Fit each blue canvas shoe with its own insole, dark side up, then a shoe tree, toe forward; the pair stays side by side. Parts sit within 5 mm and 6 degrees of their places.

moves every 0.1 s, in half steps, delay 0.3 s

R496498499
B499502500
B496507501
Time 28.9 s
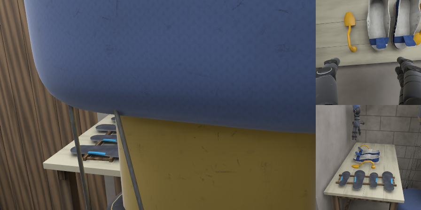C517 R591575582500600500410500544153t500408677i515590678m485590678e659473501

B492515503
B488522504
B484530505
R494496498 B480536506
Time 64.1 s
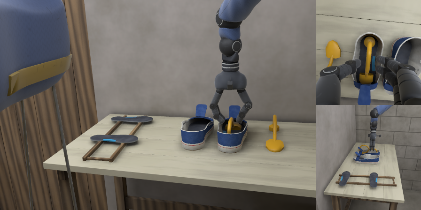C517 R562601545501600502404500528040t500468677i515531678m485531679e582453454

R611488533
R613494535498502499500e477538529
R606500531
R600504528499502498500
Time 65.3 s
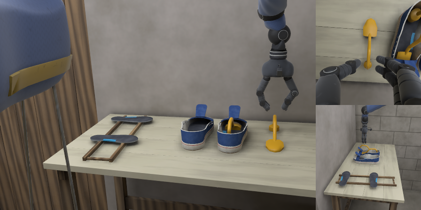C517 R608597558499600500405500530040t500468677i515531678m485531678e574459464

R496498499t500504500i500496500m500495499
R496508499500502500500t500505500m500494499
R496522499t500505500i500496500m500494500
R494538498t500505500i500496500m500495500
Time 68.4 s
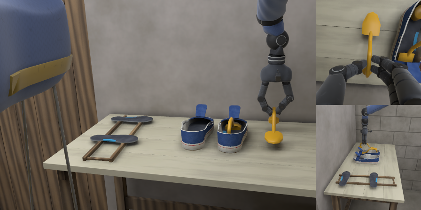C517 R606598559500600501404500528007t500486676i515516678m485515678e574463464

R413426499503428503500
R408446495505424504500
R408458493505424504500
R413472486505424505500e508486488
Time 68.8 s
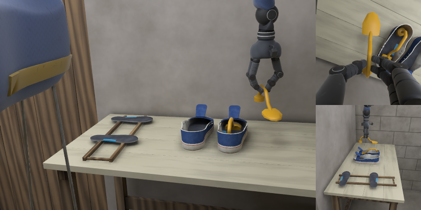C517 R594577559500600505400501492007t500486676i515516678m485515678e581444456

R413478484505424505500e504500495
R418486482505424505500e501492498
R418490482504424507500
R421494478502424509500e493498511
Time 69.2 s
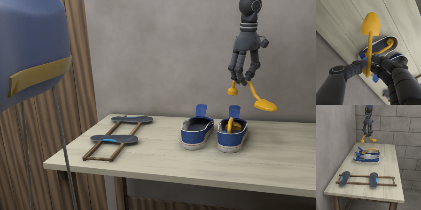C517 R576569557495600507420501440007t500486676i515516678m485515678e584436451

R425496477500424508500e495514511
R430496476500424508500e489506518
R434498476500426508500
R436496476500426508500e482500526
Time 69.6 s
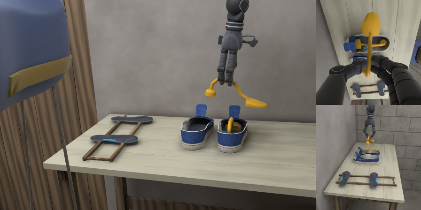C517 R559568553487599505464500407007t500486676i515516678m485515678e584433451

R440496477498428508500e481512530
R446498479498428506500e473500538
R447500481496428505500e464494548
R451500482495430505500e464508548
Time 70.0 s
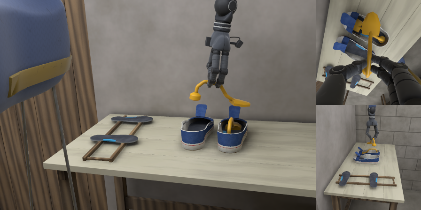C517 R545568548482598497518500402007t500486676i515516678m485515678e582432454

R452500485494432507500
R458504486495434505500
R460504489495434503500
R461510491495436503500e447506558
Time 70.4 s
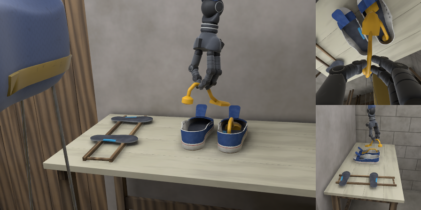C517 R535569544483597485565500424007t500486676i515516678m485515678e576432462

R464516494495444503500e453524551
R477530494496464501500e470532535
R490534497
R499522498
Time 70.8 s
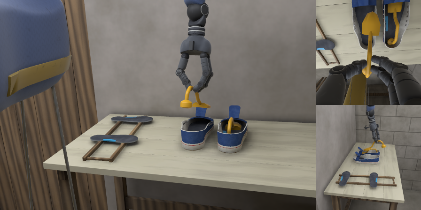C517 R527571542489596475592500461007t500486676i515516678m485515678e567430472

R499506498
hold
hold
R496510505502500499500
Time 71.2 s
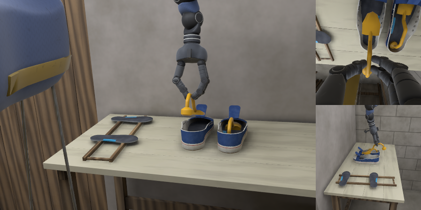C517 R526577542492596472596500472007t500486676i515516678m485515678e563435477

R499526512
R502542517503498497500
R502548521505498495500
R503542528
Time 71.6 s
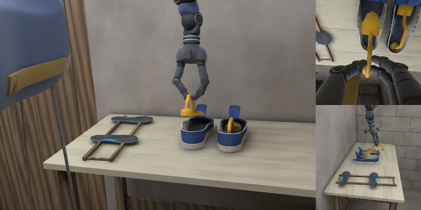C517 R526579543492596473596500472007t500486676i515516678m485515678e562436477

R507532529505500497500e485542517
R508520531e489550511
R509518529504500499500
R508514531504500499500
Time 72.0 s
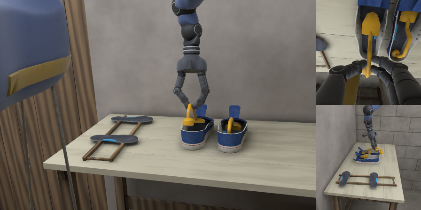C517 R527589548494597475596498473007t500486676i515516678m485515678e558442481

R505512526507500498500
R503512519509500496500
R501512511512500495500
R499512502512500495500t500517492i500485494m500484493
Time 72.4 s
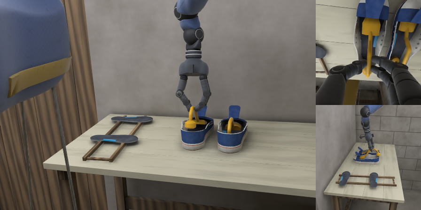C517 R529593555495597477596499473007t500486676i515516678m485515678e556449483

R497512497511500497500
R496514493513500497500
R496514493513500497500
R496512491511500497500
